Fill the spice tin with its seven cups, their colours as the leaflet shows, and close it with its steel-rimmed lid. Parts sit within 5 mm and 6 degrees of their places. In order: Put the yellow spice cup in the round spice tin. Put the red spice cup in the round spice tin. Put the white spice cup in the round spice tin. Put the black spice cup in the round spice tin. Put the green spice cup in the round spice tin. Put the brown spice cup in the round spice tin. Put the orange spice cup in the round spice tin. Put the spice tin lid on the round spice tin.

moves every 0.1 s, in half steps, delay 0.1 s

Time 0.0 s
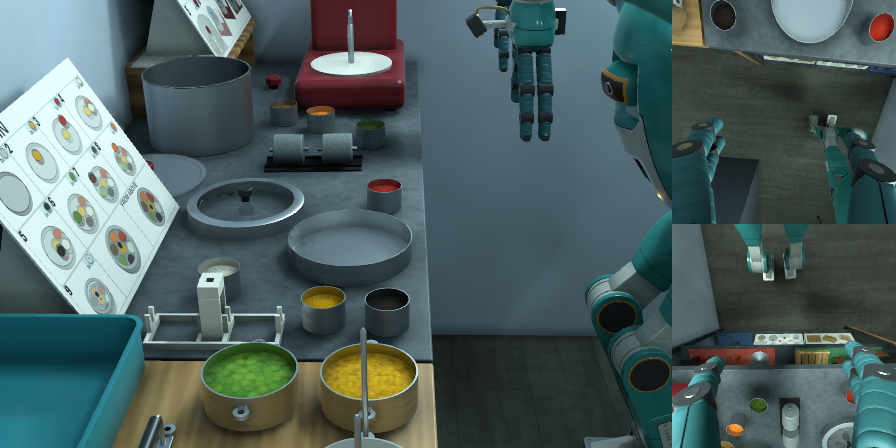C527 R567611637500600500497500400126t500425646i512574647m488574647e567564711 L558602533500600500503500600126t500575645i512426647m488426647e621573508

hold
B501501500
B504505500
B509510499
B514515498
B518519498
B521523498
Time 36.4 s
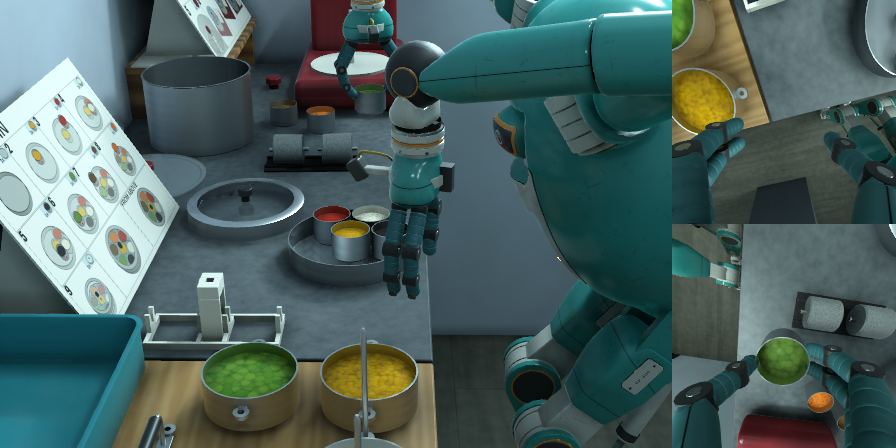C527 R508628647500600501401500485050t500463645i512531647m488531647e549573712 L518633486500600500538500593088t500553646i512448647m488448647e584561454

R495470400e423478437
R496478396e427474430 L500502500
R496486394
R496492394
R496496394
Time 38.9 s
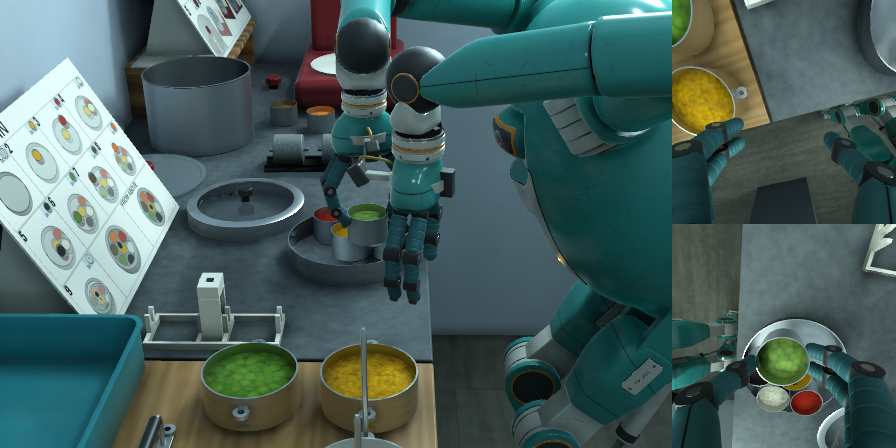C527 R503637534500600500401500485050t500463645i512531647m488531647e515576608 L518634486500600500538500593088t500553646i512448647m488448647e584561454

hold
R501504498500502500500
R503512497
R502520499500502500500
R500526500
R500530500
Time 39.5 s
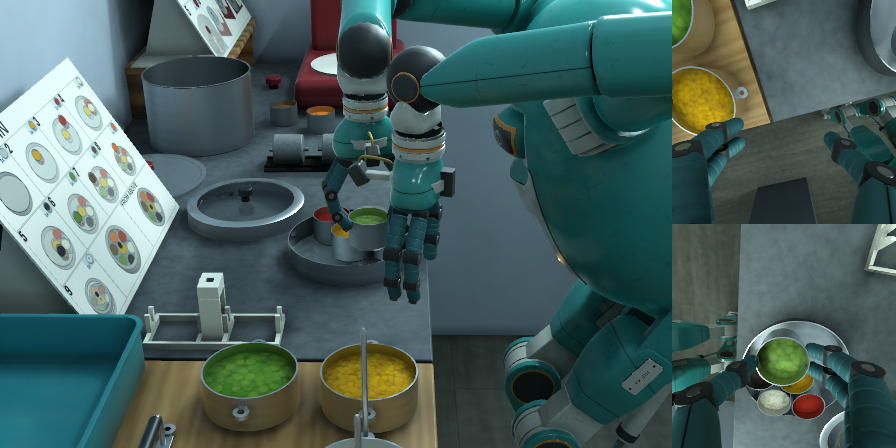C527 R504640534500600500401500487050t500463645i512531647m488531647e515577607 L518634486500600500538500593088t500553646i512448647m488448647e584561454

R501532498
R500530500
R500526500
R500520500
R500516500
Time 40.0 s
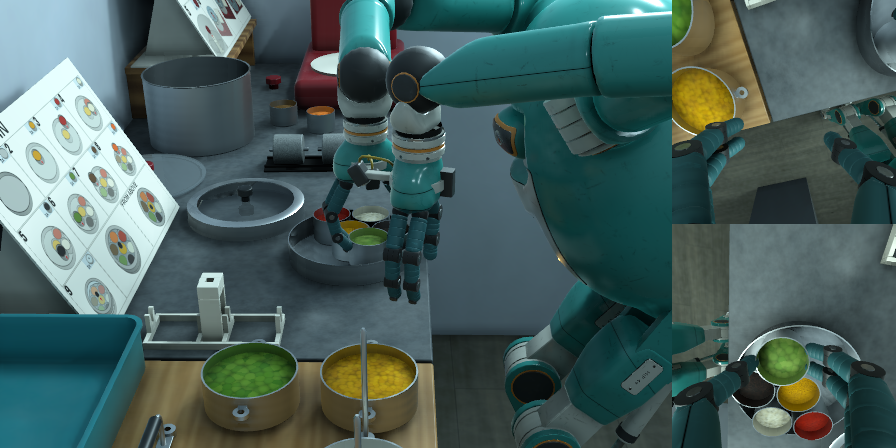C527 R504648533500600500401500487050t500463645i512531647m488531647e514582607 L518634486500600500538500593088t500553646i512448647m488448647e584561454

R500510500
R500506500
hold
hold
hold
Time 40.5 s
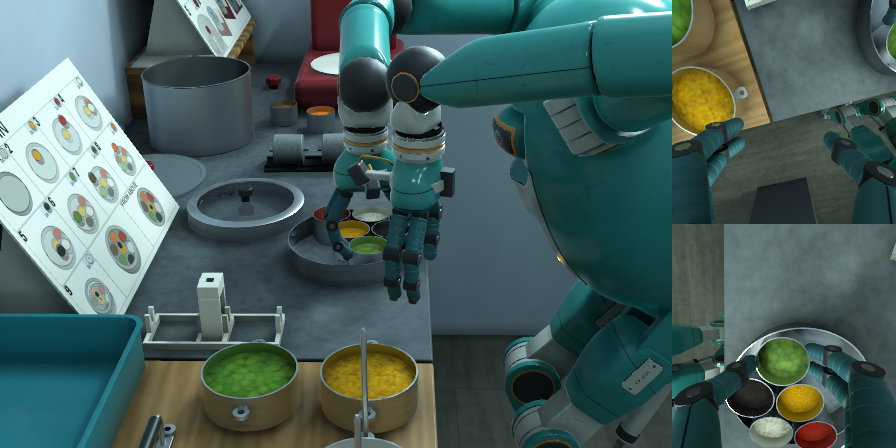C527 R503650533500600500401500487051t500463645i512531647m488531647e513583607 L518634486500600500538500593088t500553646i512448647m488448647e584561454

R500498500t500507499i500495499m500495499
Rt500501500i500499500m500499500
R500496500t500499500i500502500m500502500
R500494500t500497500i500503500m500503500
R500486500t500497500i500504500m500504500
R499478502t500492500i500510500m500510500
R497470512500496500500t500485500i500517500m500517500
R493466525500492500500t500488500i500516500m500516500e493474527
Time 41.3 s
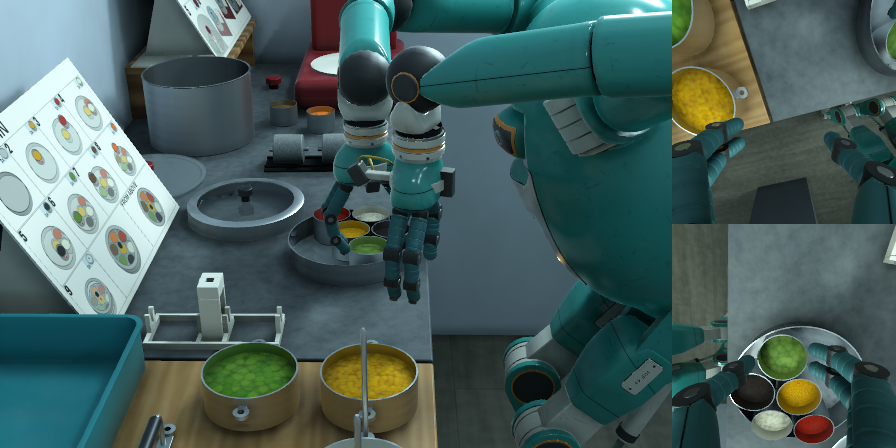C527 R503647534500600500401499487061t500458646i512536647m488536647e514582607 L518634486500600500538500593088t500553646i512448647m488448647e584561454

R487468550500486500500t500493500e485470550
R483472574500478500500
R478474593501474498500
R475478603501472498500
R474480607500470500500
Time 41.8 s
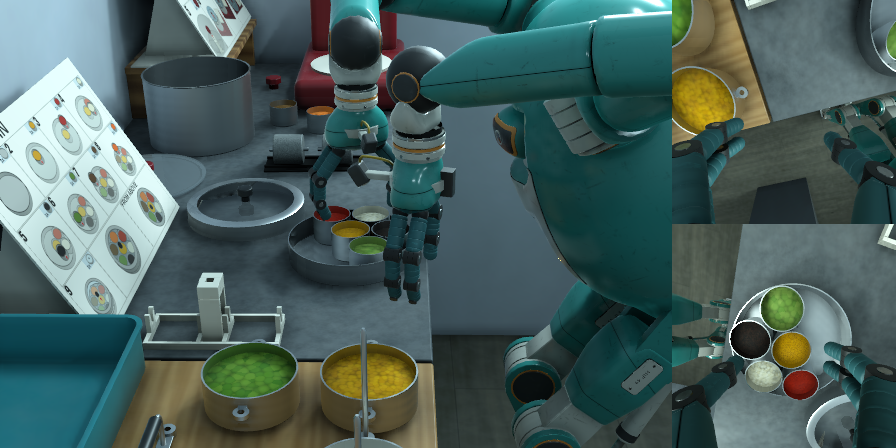C527 R500639549499600499404499471088t500447646i512552647m488552647e509576623 L518634486500600500538500593088t500553646i512448647m488448647e584561454

R474482607502470501500e494488602
R474482607502470499500e501490599
R474484607501472498500e506496597
R474488607501472498500e512502598
R474488607502470501500e519502596
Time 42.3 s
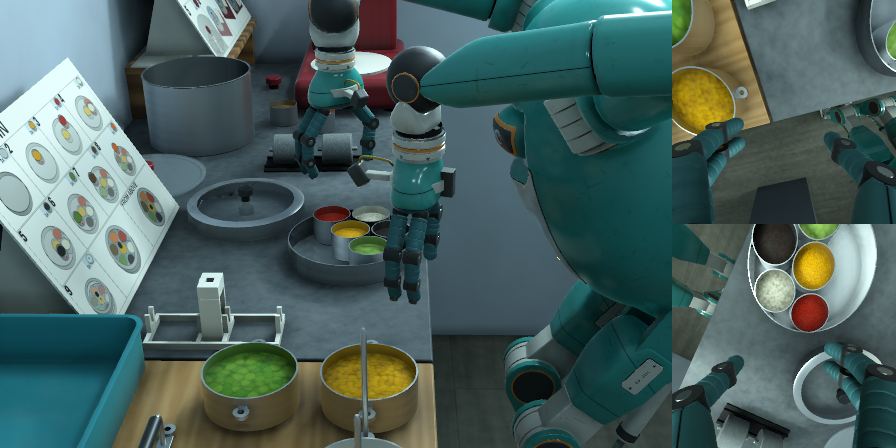C527 R493634578500600499416499446088t500447646i512552647m488552647e508574652 L518634486500600500538500593088t500553646i512448647m488448647e584561454

R474488609502470501500e524502591
R474488607502472501500
R472490606501472498500
R472494606501470498500
R472494606500470500500
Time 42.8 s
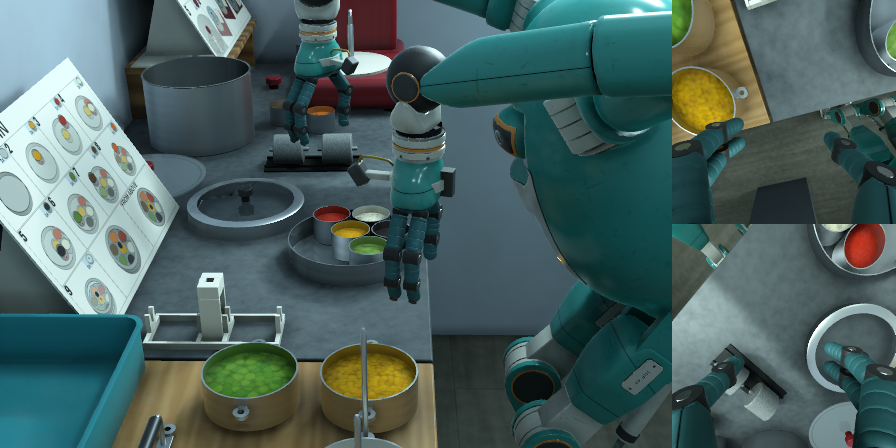C527 R486631608500600499434499425088t500447646i512552647m488552647e515575677 L518634486500600500538500593088t500553646i512448647m488448647e584561454

R474494607502470501500e545498567
R474496609502470501500
R474496607502472501500
R474500609502472501500
R474502607500470500500
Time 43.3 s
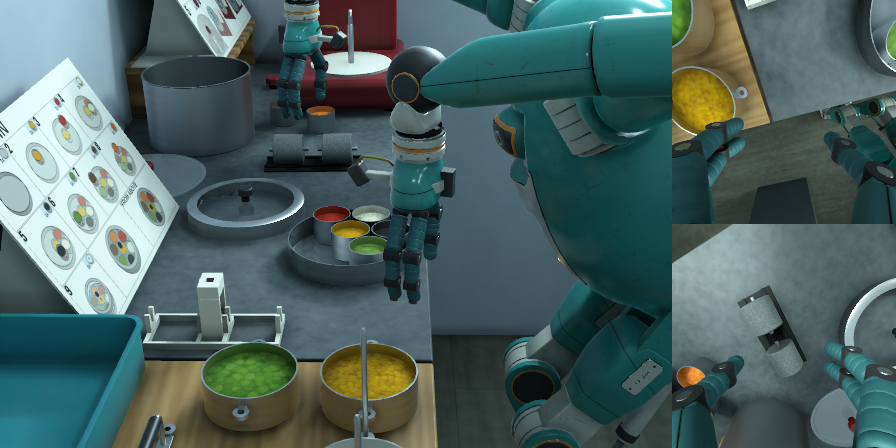C527 R479630637500600499457500410088t500447646i512552647m488552647e526577695 L518634486500600500538500593088t500553646i512448647m488448647e584561454

R474504609500470500500
R472504606502470501500e532502529
R472508608502470501500e529500524
R472514606500470500500
R475522605500470500500
